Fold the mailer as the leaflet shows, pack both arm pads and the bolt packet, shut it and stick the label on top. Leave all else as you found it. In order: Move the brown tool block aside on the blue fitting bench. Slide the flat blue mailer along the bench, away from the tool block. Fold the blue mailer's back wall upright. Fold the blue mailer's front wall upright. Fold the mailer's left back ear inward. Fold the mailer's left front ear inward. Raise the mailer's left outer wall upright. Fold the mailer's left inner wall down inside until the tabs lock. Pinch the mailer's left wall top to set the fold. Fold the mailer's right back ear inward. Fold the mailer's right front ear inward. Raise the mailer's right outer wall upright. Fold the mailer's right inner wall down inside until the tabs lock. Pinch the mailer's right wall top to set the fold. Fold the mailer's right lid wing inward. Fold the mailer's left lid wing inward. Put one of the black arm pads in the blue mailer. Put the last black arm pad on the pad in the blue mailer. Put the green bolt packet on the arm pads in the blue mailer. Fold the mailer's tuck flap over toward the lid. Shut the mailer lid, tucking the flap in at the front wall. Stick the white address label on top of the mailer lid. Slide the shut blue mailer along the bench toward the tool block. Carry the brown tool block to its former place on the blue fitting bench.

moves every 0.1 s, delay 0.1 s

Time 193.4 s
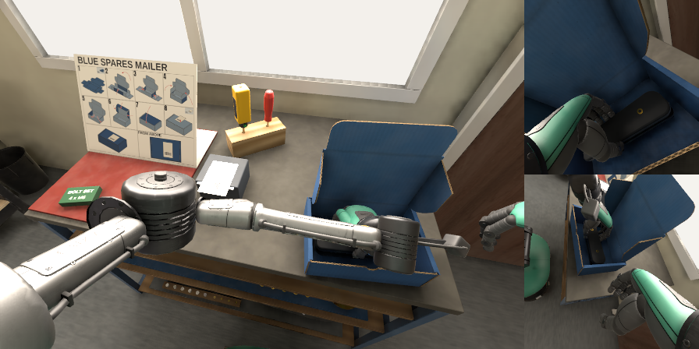C549 R611603293511599487436517575042t515518624i521575626m504575625r488576622l472577609e626513209 L553628311500600500491500400047t514485624i520423625m504423625r488424622l473412610e465572295 E508541

Lt502473494m500508498
hold
L500500499t501480497i500511499m500506499r500503500
Lt500493500i500504500m500502500r500501500
Lt499500500i500499500m500499500r500499500
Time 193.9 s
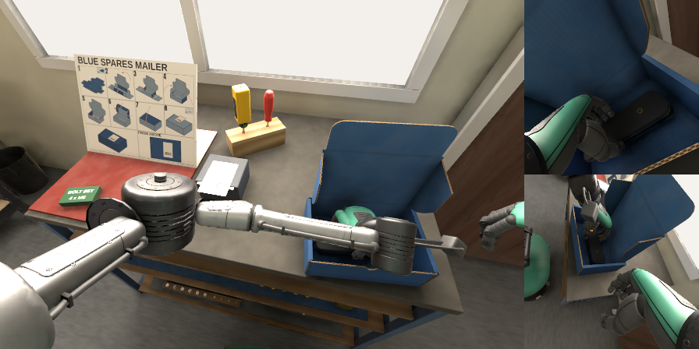C549 R611603293511599487436517575042t515518624i521575626m504575625r488576622l472577609e626513209 L553628311500600500491500400047t515485624i520423625m504423625r488424622l473412610e465572295 E508541

Lt499501500m500499500r500499500
Lt499501500i500498500m500498500r500498500l500498499
Lt500502500i500498500m500498500r500497500l500497499
Lt500505500i500495500m500495500r500493500l500493498
Lt501509500i500490500m500490500r500488500l499488495
Lt501513500i500485500m500485500r500485500l500491496
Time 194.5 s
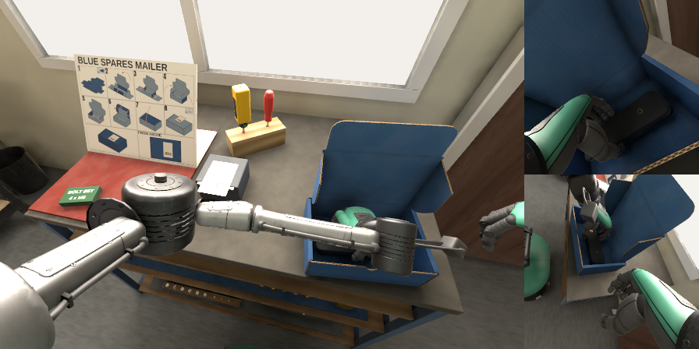C549 R611603293511599487436517575042t515518624i521575626m504575625r488576622l472577609e626513209 L553628311500600500491500400055t514489625i521419626m504419626r488419622l473410609e465572295 E508541

Lt501512500i500487500m500487500r500487500l499490495
hold
Ll500497498
Ll500501500
Ll500502501
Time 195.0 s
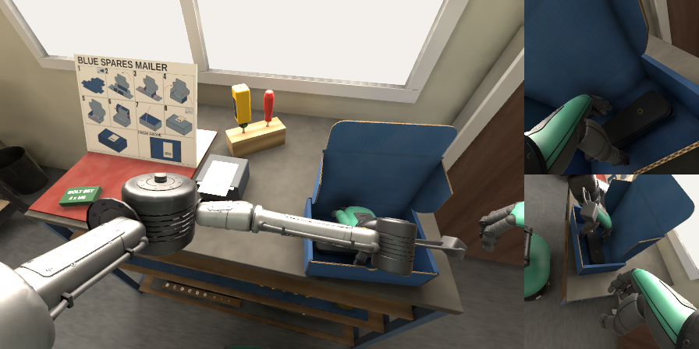C549 R611603293511599487436517575042t515518624i521575626m504575625r488576622l472577609e626513209 L553628311500600500491500400086t515504625i521403626m504404626r488403622l472396603e465572295 E508541

L500498500t500499500l500504502
L500492500l500503502
L501484500l501504502
L505473499l501504502
L508465496l500502501e510486505
L505458490l499500500
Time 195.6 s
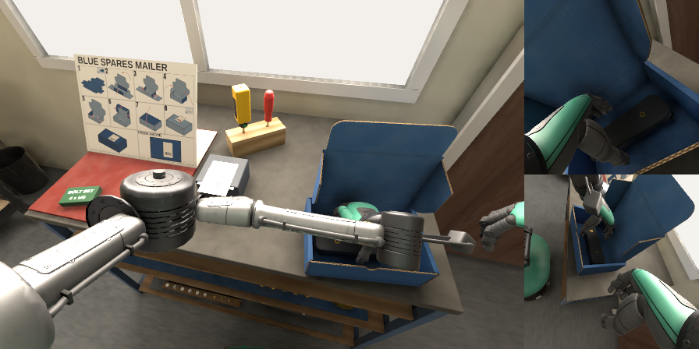C549 R611603293511599487436517575042t515518624i521575626m504575625r488576622l472577609e626513209 L554622311500600500491500400085t515503625i521403626m504403626r488403622l473402606e466571296 E508541

L496458484l500499500e502480509
L478468479e488481512
L462480477e474489511
L450489482500499501500e462498508
L447492491e456500506
